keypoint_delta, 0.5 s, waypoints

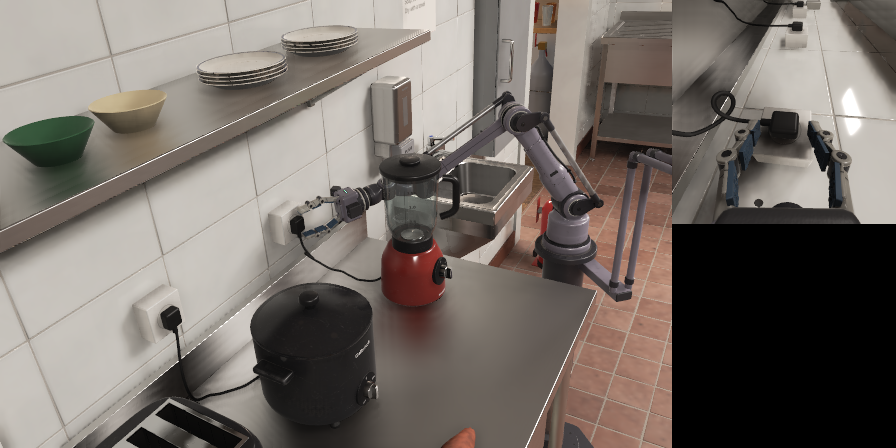R -135 698 1350, -89 11 -44, -9 -99 -7, 64. Camera 1820, -4 47 88, 100 9 0

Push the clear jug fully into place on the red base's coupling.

R619494586506521513495523501
